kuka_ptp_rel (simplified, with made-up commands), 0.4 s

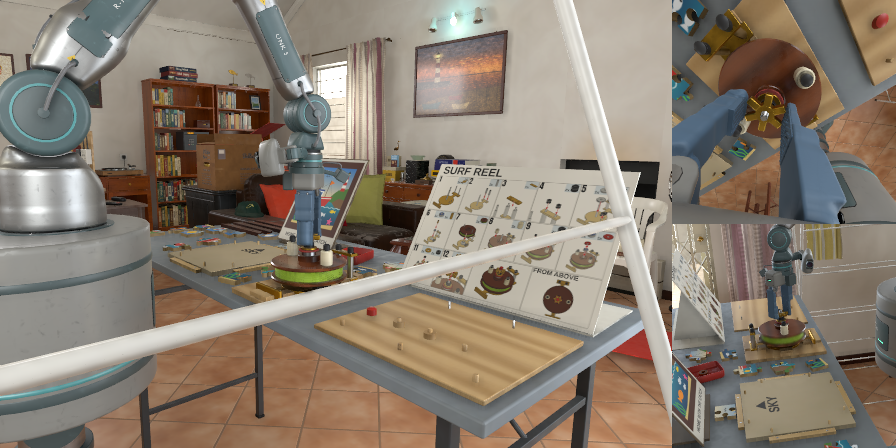R joints 8 30 123 0 28 -139, 469 -58 919, -1 0 -100, -75 -66 1, 45. Torso joints 226. Base. Camera -56 -884 1111, 58 80 -16, 81 -59 1

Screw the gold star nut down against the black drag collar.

PTP_REL {A1 -1.64, A2 -0.46, A3 1.01, A4 -0.44, A5 -0.56, A6 35.97}
GRIP(35.2)
